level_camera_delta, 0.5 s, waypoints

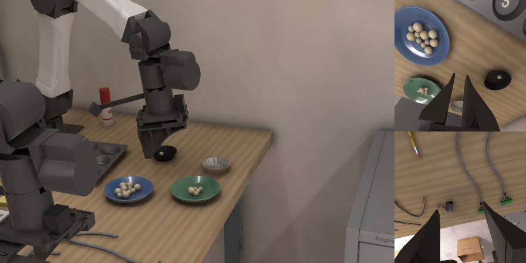R -264 545 744, 5 100 0, 41 -2 91, 75. L -128 607 1228, 11 99 -1, 5 1 100, 19. Camera 667, -2 42 91, 100 4 0

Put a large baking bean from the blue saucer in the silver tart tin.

L477510434500458498500
